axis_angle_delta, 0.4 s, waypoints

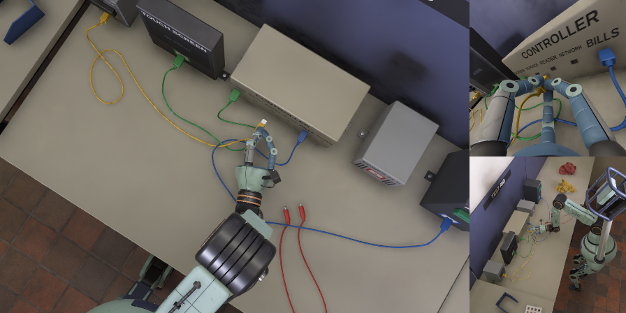R 583 25 63, 93 35 -11, 8 -48 -87, 4, tips 0 -15 146, 1 0 145, -12 8 146. Base. Camera 391 -10 1184, 10 6 -99, 54 -84 0

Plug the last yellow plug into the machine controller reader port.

position: 0.3 0.0 -0.2; rotation: 0.75 -0.66 -0.08 0.7; gripper: 0.0; thumb: 0.0 1.0 -0.5; index: -0.7 -0.4 -0.5; middle: 1.0 -0.9 -0.6
base: 0.0 0.0 0.0
